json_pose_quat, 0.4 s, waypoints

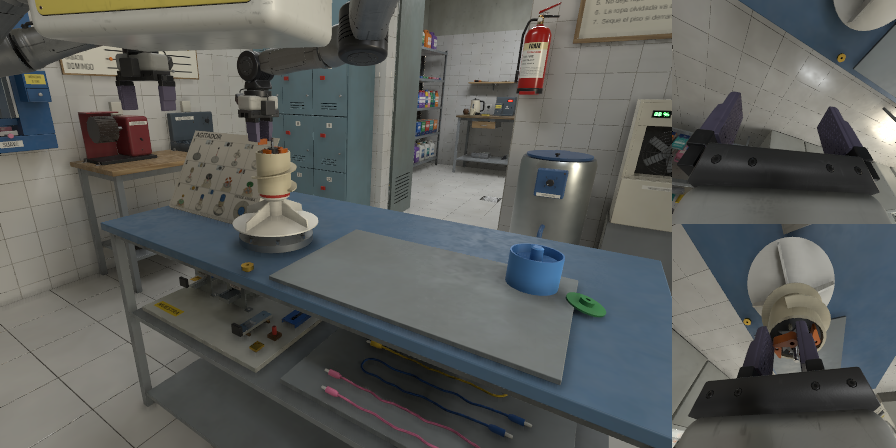R 497 183 291, 0 1 -100, 93 -37 0, 30. L 289 344 375, 0 0 -100, 0 -100 0, 94. Base. Camera -438 -314 404, 90 27 -33, 29 -96 1
{"right": {"position": [0.497, 0.183, 0.291], "rotation": [0.003, -0.829, -0.559, -0.001], "gripper": 0.030}, "left": {"position": [0.289, 0.344, 0.375], "rotation": [0.000, 1.000, 0.000, -0.001], "gripper": 0.094}, "base": [0.000, 0.000, 0.000]}

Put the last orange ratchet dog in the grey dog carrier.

{"right": {"position": [0.497, 0.184, 0.281], "gripper": 0.027}}
